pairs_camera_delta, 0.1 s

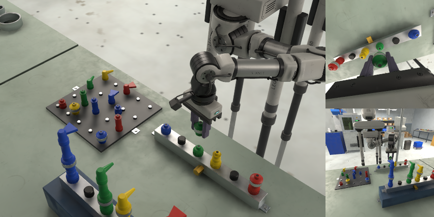R 110 61 1158, 1 74 67, -63 -52 58, 34. Base. Camera 966, 0 -74 -67

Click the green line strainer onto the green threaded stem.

position x=-1 y=+19 z=+19 grip=-10 | base forward=+0 left=+0 turn_left=+0.0
